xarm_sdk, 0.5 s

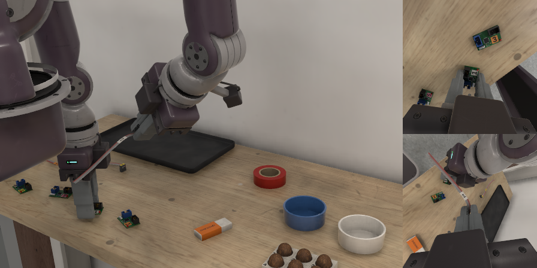R 352 -93 169, 10 72 -69, 39 61 69, 5. L 303 7 24, 0 0 -100, -83 -56 0, 24. Camera -226 -653 493, 73 56 -39, 59 -80 -5
right.set_servo_cartesian([351.9, -92.8, 169.4, 134.9, -12.9, 159.7])
right.set_gripper_position(45)
left.set_servo_cartesian([303.0, 7.2, 23.6, 179.8, 0.1, -56.2])
left.set_gripper_position(217)

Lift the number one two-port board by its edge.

right.set_servo_cartesian([350.5, -91.7, 169.9, 135.0, -12.8, 159.6])
right.set_gripper_position(1)
left.set_servo_cartesian([339.7, -0.4, 93.0, 176.7, -18.1, -70.8])
left.set_gripper_position(129)
